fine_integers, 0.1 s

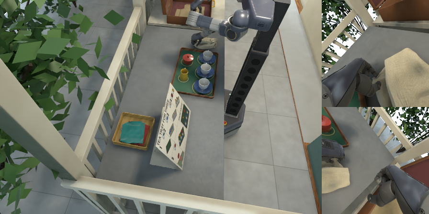R 420 -322 163, -15 -9 -98, 85 50 -17, 30, tips 15 16 124, 15 78 125, 6 44 74, -10 40 66, -22 39 59. L 359 -137 13, 0 1 -100, -100 7 0, 5, tips 16 -32 123, 16 -62 124, 7 -43 67, -9 -40 59, -21 -40 54. Base. Camera 128 1402 1270, 19 -54 -82, -94 -33 0
42019,-32158,16349,-15061,-26453,2283,3001,1507,1589,12446,1498,7774,12503,612,4405,7437,-973,3994,6586,-2165,3923,5911,35887,-13667,1340,-21377,22874,114,503,1568,-3243,12266,1626,-6164,12356,656,-4329,6671,-944,-3990,5932,-2100,-3976,5375,0,0,0

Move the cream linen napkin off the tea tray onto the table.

42006,-32140,16345,-15061,-26453,2283,3022,1521,1563,12447,1499,7780,12500,610,4401,7443,-975,4073,6587,-2121,3947,5845,36175,-13694,1280,-21366,22860,104,0,1565,-3744,12165,1622,-5891,12304,656,-4328,6373,-946,-4089,5690,-2099,-4075,5178,5,-17,0
